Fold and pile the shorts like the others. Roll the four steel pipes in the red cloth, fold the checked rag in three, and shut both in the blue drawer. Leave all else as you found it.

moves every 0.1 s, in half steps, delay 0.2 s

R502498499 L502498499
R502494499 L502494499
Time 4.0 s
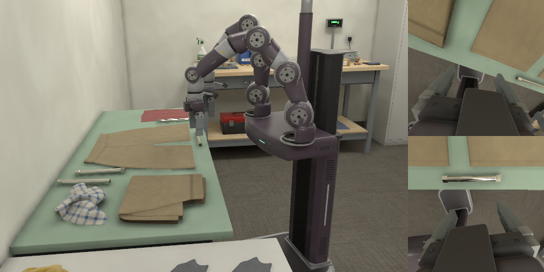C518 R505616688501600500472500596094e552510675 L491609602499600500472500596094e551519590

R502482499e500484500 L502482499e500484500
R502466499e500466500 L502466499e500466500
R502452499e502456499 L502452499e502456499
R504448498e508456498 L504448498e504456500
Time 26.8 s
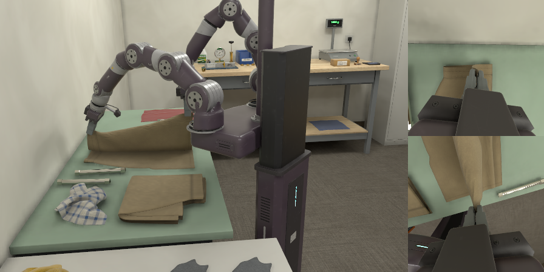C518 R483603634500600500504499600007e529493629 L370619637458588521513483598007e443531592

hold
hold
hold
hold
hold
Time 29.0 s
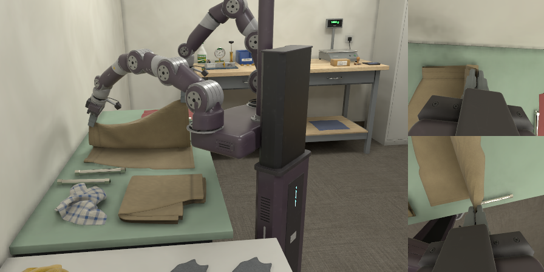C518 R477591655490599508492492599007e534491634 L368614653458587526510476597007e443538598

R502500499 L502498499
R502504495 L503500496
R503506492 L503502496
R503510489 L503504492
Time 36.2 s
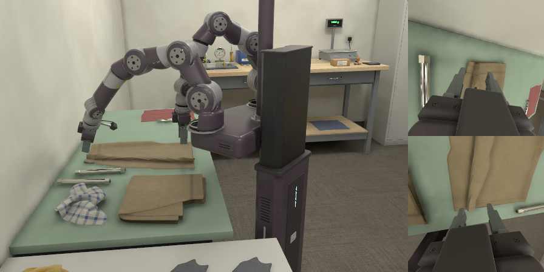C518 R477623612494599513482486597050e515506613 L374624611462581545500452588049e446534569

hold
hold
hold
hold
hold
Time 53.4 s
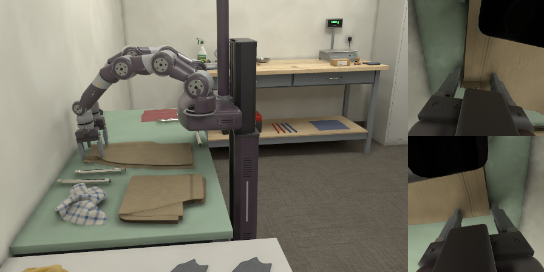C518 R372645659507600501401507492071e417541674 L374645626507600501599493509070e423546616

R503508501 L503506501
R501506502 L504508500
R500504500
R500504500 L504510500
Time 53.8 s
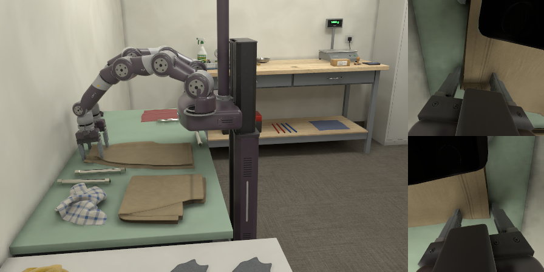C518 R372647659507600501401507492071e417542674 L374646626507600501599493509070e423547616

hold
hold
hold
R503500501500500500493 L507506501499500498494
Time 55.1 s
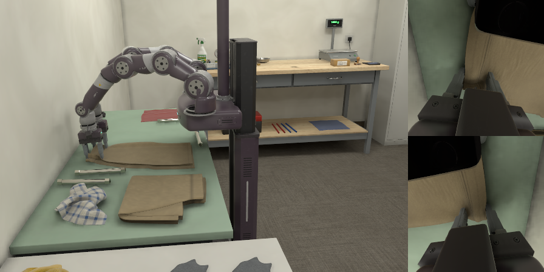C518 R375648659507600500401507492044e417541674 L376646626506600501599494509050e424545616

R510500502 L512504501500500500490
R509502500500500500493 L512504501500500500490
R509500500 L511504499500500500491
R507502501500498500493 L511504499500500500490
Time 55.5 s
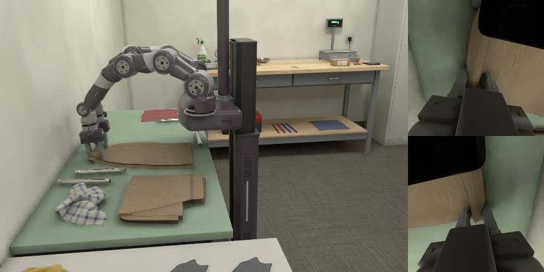C518 R376648659506600501401506492032e418540674 L378646626507600501599493509033e425544616

R507502501 L511506499
R510502502500500500493 L512506501500500500490
R510502502 L512506501
R510504502500500500492 L512506501497500499491
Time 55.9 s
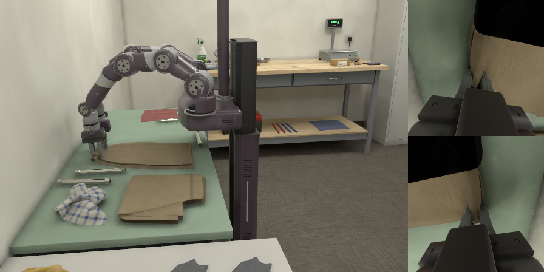C518 R378647659507600501401507491019e419539674 L379646626506600501599493509022e425542616

R512504501 L513506500
R510504502500500500495 L512506501500500500491
R508504503502500499495 L511506499
hold
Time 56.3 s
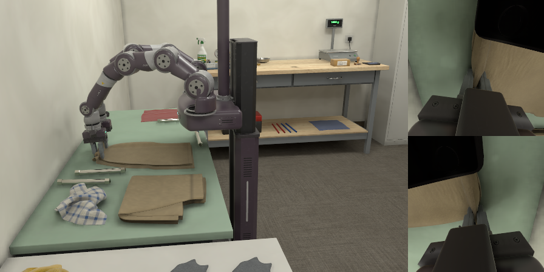C518 R379647659506600500401506492011e419538674 L381646627507600500599493509017e426542617

R505504502
R505504502500500500500
hold
hold
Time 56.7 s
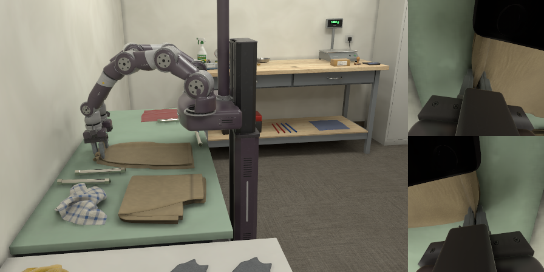C518 R380647659506600501401506492008e419537673 L381646627506600501599494509017e426541617

R505500502 L509500500
R507492501 L509494500
R507482501 L509484500
R507472501501500502500 L509472500499500503500
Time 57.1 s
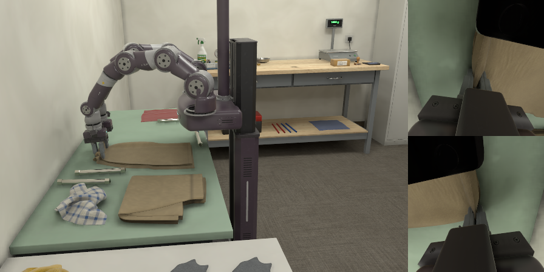C518 R380647659506600500401506492008e420537674 L382646627506600501599494509017e426541617

R510464502500500504500 L510464502
R511460503 L512462501499502503493
R511462503499500503500 L512464501499502503493
R510464502499500503500 L511464499499500503494
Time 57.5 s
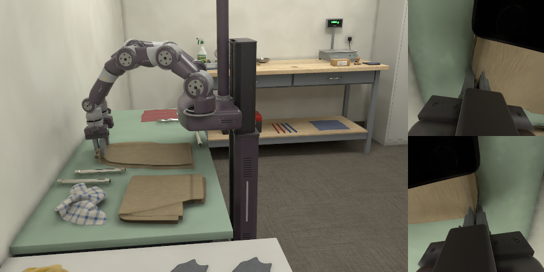C518 R381642659505600500400505492008e422532674 L383641627505600501599495509013e429535617

R512464501 L511466499499498503494
R513466502502500504500 L513468500499500503494
R515468503500500504500 L514468502499500503500
R515468503500500504500 L516466501499500503500
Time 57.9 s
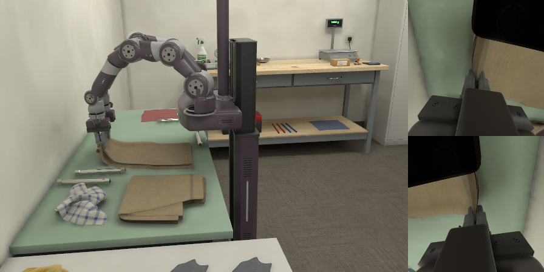C518 R384634659503600500400503492008e426525675 L385634627502600500600498509011e432528617

R517466502500500504500 L518468500500500504500
R517466502500500504500 L518468500500500504500
R519468501500500504500 L518466500498500505500
R520468503500500504500 L519468501
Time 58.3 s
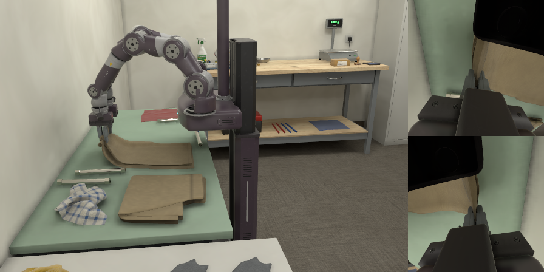C518 R387628660499600500400499492008e430518675 L388627627499600500600501508011e437522616

R520466503500500504500 L522468502499500503500
R522464504500500504500 L523464501500500504500
R527462504500500504500 L528462501500500504500
R529462503500500504500 L530462502500500504500
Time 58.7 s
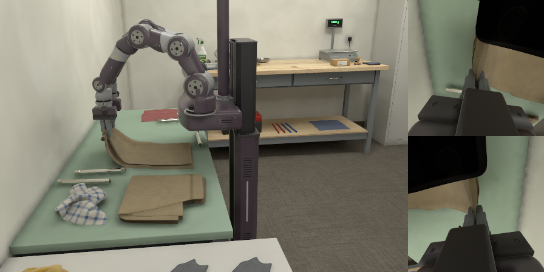C518 R390621660495600500400495492008e436511677 L392621628496600500600504508011e443515616

R529464503499500503500 L528464501499500503500
R526468502499500503500 L523468501499500503500
R520476503 L519476501
R513484502 L514484502498500501500
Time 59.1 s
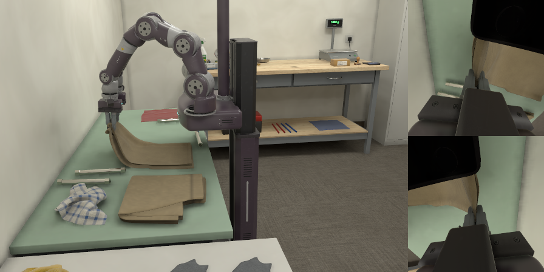C518 R396613661492600499401492492008e443504678 L398613628492600500599508508011e450508615

R507490501500500500500
R503496501 L502496499
hold
R501498502
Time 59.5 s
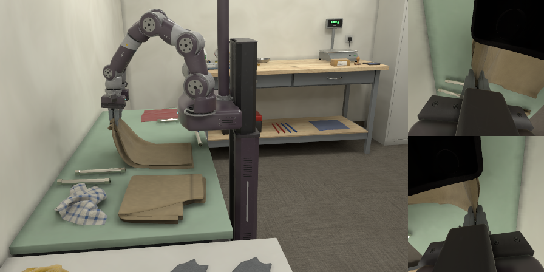C518 R399610661491600499401491492008e447501679 L401609628491600499599509508011e454505615

hold
hold
hold
B497500500
B489500500
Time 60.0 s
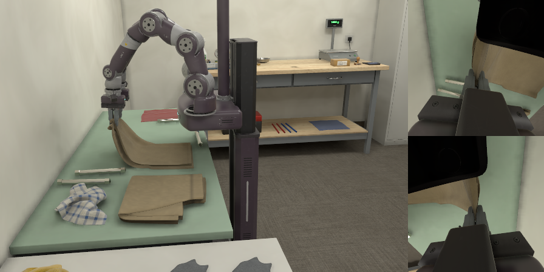C518 R399610661491600499401491492008e447501679 L401609628491600499599509508011e454505615

B476500500
B463500500
B452500500
B445500500
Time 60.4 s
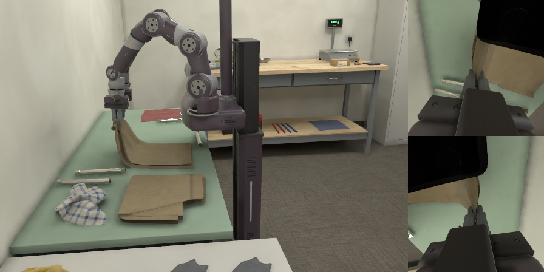C518 R405610661492600499401492492008e452501680 L406610629492600499599508508011e459505616

B438500500
B437500500
B438500500
B442500500
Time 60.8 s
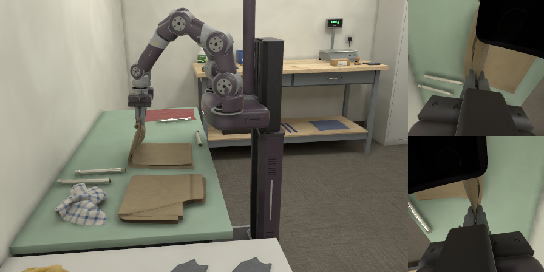C518 R431610663491600499401491492008e475501682 L432609631491600499599509508011e482505617

B449500500
B458500500
B470500500
B484500500
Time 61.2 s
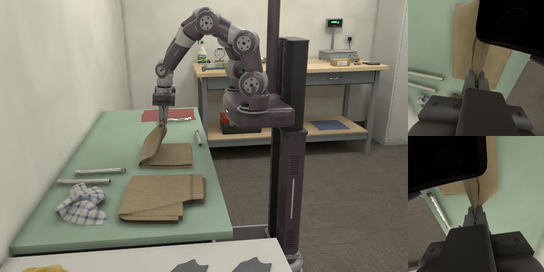C518 R455610665491600499401491492008e500501684 L456609633491600499599509508011e507505620

hold
hold
hold
hold
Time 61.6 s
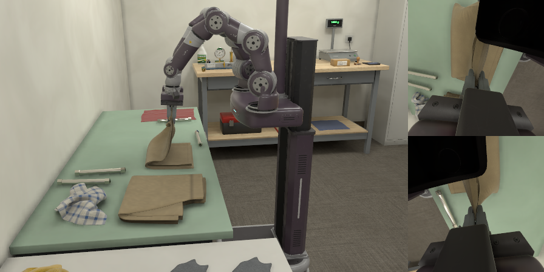C518 R461610666491600499401491492008e508501684 L462609633491600499599509508011e515505620

hold
hold
hold
R500500500 L500500500
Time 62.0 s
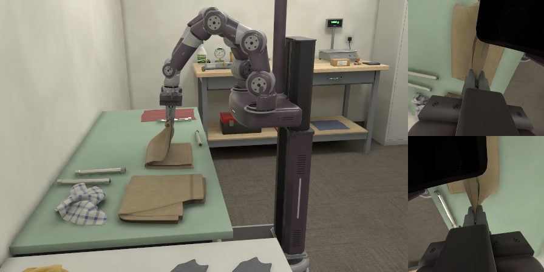C518 R460610666491600499401491492008e508501684 L462609633491600499599509508011e515505620

hold
hold
hold
hold
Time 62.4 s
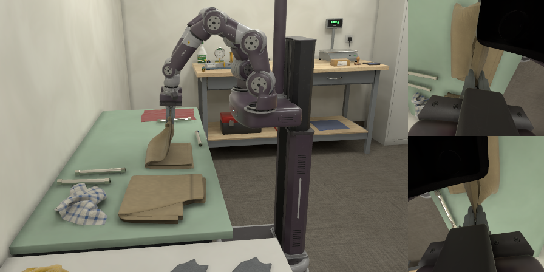C518 R460610666491600499401491492008e508501684 L462609633491600499599509508011e515505620

hold
R503502501 L504502500
R508508503 L509506500
R515514503499500503500 L516514501499500503500
R520520503500500504500 L522520502500500504500
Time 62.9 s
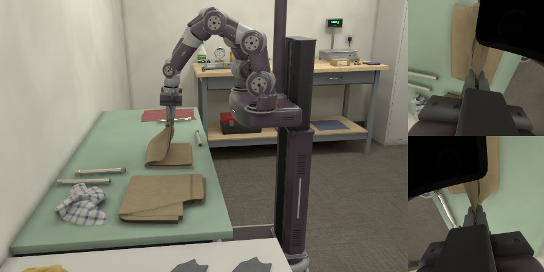C518 R460610666491600499401491492008e508501684 L462610633491600499599509508011e515505620

R526526502500500504500 L526524502500500504500
R527528504500500504500 L528526501500500504500
R527528504500500504500 L528528501498502505500
R526528502498500505500 L526526502498500505500
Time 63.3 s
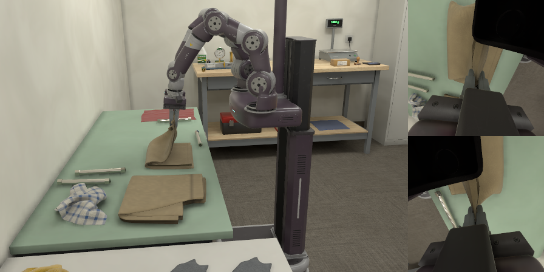C518 R464615666489599499401489492008e509502684 L466614634489599499599511509011e516506621

R526528502498500505500 L526524502500500504500
R524526503500500504500 L525526500500500504500
R524526503500500504500 L525526500500500504500
R526526502500500504500 L526526502500500504500
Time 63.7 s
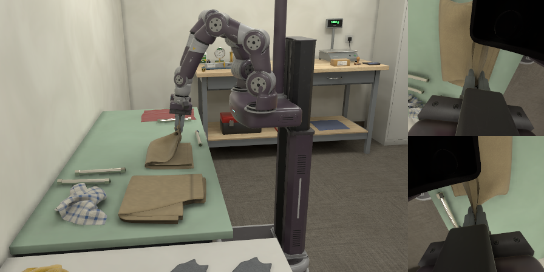C518 R469621667485599499401485492008e509504682 L471620634486599499599514508011e517507622

R526526502500500504500 L526526502498500505500
R525526505498500505500 L526526502498500505500
R524526503499500507500 L525524500500500504500
R524524503 L523524501500500504500
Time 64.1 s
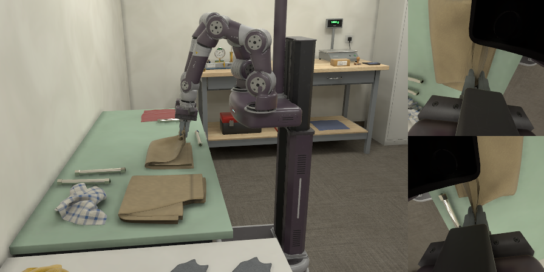C518 R474627667482598499402482492008e510507681 L476626635482598498598518508011e518510623

R522522502500500504500 L522524500500500504500
R520524503500500504500 L521522501500500504500
R520524503500500504500 L521522501500500504500
R521524505500500504500 L521524501498500505500
